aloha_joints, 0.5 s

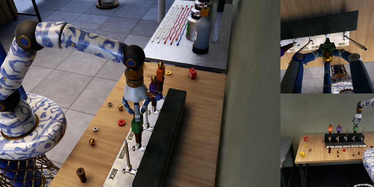R joints -17 32 -7 75 5 73 137, 577 117 308, 0 1 -100, -61 -80 -1, 34, tips 0 -25 147, 22 12 146, -22 13 147. Torso joints 572. Base. Camera 816 -451 941, -28 70 -66, 94 33 -4
[-0.298, 0.564, -0.126, 1.303, 0.080, 1.279, 2.391, 0.24, 0.000, -0.025, 0.147, 0.022, 0.012, 0.146, -0.022, 0.013, 0.147, 0.572, 0.000, 0.000, 0.000]

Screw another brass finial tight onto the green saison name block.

[-0.166, 0.557, 0.080, 1.310, -0.033, 1.269, 1.385, 0.24, 0.000, -0.025, 0.147, 0.022, 0.013, 0.147, -0.022, 0.012, 0.147, 0.572, 0.000, 0.000, 0.000]
